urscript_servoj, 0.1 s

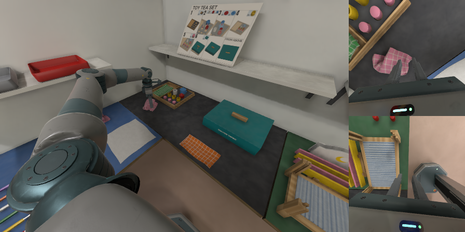R joints 112 79 -99 135 -77 95 -22, 393 -389 981, 0 3 -100, -98 21 1, 36. L joints 89 67 -104 65 -84 76 -41, 602 665 814, 1 -1 -100, -63 -78 0, 36. Torso joints 646. Base. Head 38 42. Camera 120 52 1378, 58 46 -67, 62 -79 0
servoj([1.9524, 1.3838, -1.7228, 2.3500, -1.3480, 1.6568, -0.3843]) # right
rq_move(184) # right
servoj([1.5514, 1.1634, -1.8083, 1.1335, -1.4612, 1.3203, -0.7206]) # left
rq_move(183) # left
set_torso([0.646])
set_base([0.000, 0.000, 0.0000])
set_head([0.6631, 0.7343])

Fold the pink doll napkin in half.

servoj([1.5216, 1.1583, -1.8074, 1.1287, -1.4684, 1.2789, -0.7796]) # left
set_head([0.6618, 0.7345])
